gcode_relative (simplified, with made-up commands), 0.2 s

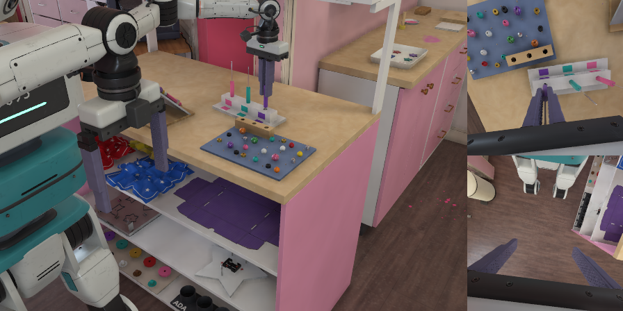R 371 37 235, 0 0 -100, 0 100 0, 128. L 223 753 106, 0 0 -100, -98 18 0, 11. Base. Camera 853 -380 665, -47 71 -52, 84 55 -1

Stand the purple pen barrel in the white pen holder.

T2 G91 G1 X0.1 Y0.3 Z-4.5 A0.0 B0.0 C0.0 S7.1
